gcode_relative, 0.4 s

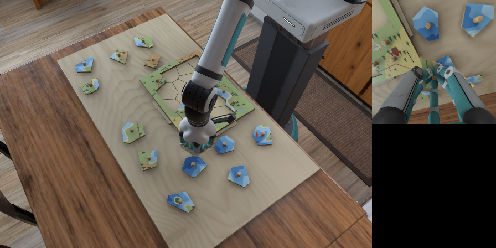R 633 274 91, 1 0 -100, 96 27 1, 8, tips 0 -11 147, 11 -4 147, 7 10 147, -7 10 146, -11 -3 147. Base. Camera 893 624 907, -28 -45 -85, -83 55 -1

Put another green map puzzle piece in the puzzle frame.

G91 G1 X-18.2 Y-83.3 Z1.8 A0.2 B0.0 C38.1 S0.0
